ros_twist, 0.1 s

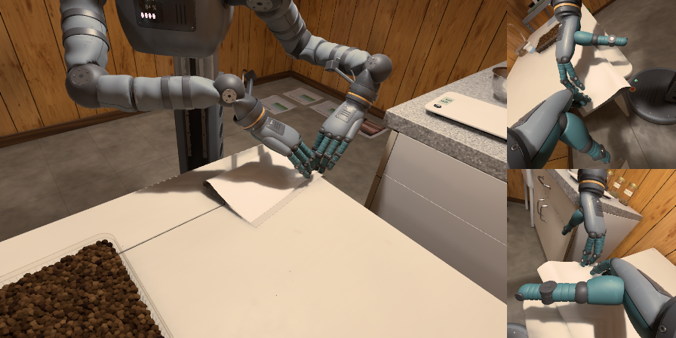R 171 272 773, -18 9 -98, 10 99 7, 96, tips 105 -12 77, 21 94 126, 5 108 125, -12 107 122, -28 105 102. L 97 379 770, -15 -1 -99, -81 58 11, 96, tips 15 12 123, 21 -105 124, 4 -105 126, -13 -107 122, -28 -105 102. Camera 771 253 1192, -80 -6 -60, -12 99 6

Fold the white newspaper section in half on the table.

right_twist: {linear: {x: 0.000, y: 0.000, z: 0.000}, angular: {x: 0.00, y: 0.00, z: 0.00}}
right_gripper: {position: 0.096}
right_thumb: {thumb_x: 0.000, thumb_y: 0.000, thumb_z: 0.000}
right_index: {index_x: 0.000, index_y: 0.000, index_z: 0.000}
right_middle: {middle_x: 0.000, middle_y: 0.000, middle_z: 0.000}
right_ring: {ring_x: 0.000, ring_y: 0.000, ring_z: 0.000}
right_little: {little_x: 0.000, little_y: 0.000, little_z: 0.000}
left_twist: {linear: {x: -0.003, y: -0.008, z: 0.059}, angular: {x: 0.00, y: 0.00, z: 0.00}}
left_gripper: {position: 0.096}
left_thumb: {thumb_x: 0.000, thumb_y: 0.000, thumb_z: 0.000}
left_index: {index_x: 0.000, index_y: 0.000, index_z: 0.000}
left_middle: {middle_x: 0.000, middle_y: 0.000, middle_z: 0.000}
left_ring: {ring_x: 0.000, ring_y: 0.000, ring_z: 0.000}
left_little: {little_x: 0.000, little_y: 0.000, little_z: 0.000}
